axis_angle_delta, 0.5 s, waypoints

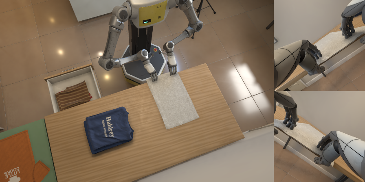R 470 -84 806, 47 9 -88, 87 9 48, 36, tips 14 24 134, 25 77 135, 6 76 135, -12 78 131. L 468 76 805, 47 -8 -88, -88 8 -47, 37, tips 14 -24 134, 25 -77 135, 7 -76 135, -11 -78 132. Base. Camera 1081 -469 2459, -31 11 -94, 33 94 0

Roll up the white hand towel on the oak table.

right position: 0.4 0.0 -0.8; rotation: 0.02 -1.00 0.00 17.1; gripper: 2.8; thumb: 0.1 0.5 0.0; index: 0.0 -0.4 0.0; middle: 0.0 -0.5 0.0; ring: 0.0 -0.5 0.0
left position: 0.4 0.0 -0.8; rotation: 0.00 -1.00 -0.02 17.1; gripper: 2.7; thumb: 0.1 -0.5 0.0; index: 0.0 0.4 0.0; middle: 0.0 0.5 0.0; ring: 0.0 0.5 0.0
base: 0.0 0.0 0.0
